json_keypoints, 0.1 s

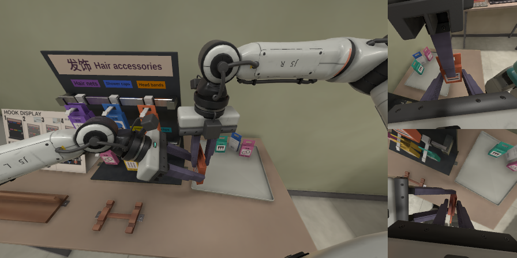R 372 -117 274, 1 9 -100, -12 -99 -9, 26. L 372 -107 247, -9 -76 -64, -99 11 0, 57. Base. Head -18 38. Camera 152 -27 577, 75 -24 -62, -31 -95 0
{"right": {"points": [371.6, -127.7, 393.4, 374.9, -94.4, 275.8, 369.6, -140.1, 271.8]}, "left": {"points": [382.5, -15.2, 323.7, 333.3, -102.3, 247.0, 410.0, -111.1, 246.7]}, "base": [0.0, 0.0, 0.000], "head": [-0.314, 0.664]}

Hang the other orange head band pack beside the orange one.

{"right": {"points": [371.7, -127.8, 393.3, 375.5, -91.1, 276.0, 369.3, -143.7, 271.4]}, "left": {"points": [382.3, -15.2, 324.7, 335.5, -102.6, 247.9, 407.8, -110.8, 247.7]}}
